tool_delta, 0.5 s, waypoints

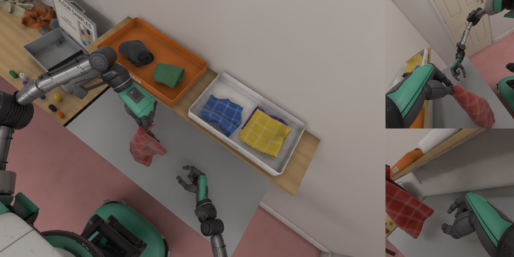R 53 811 160, -75 44 50, 51 -9 85, 16, tips 15 25 124, 16 68 126, 6 43 74, -10 40 66, -21 39 59. L -90 606 266, 6 98 -19, -82 15 55, 0, tips 14 -44 125, 16 -58 127, 6 -46 63, -10 -43 56, -22 -42 51. Base. Camera 978, 10 91 40, 99 -11 0

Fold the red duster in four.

R500500499500500500501t500500500i500500500m500500499r500500500l501500500 L503501502489486536501t505467485i507534484m500500500r500500500l500500500 B500500500
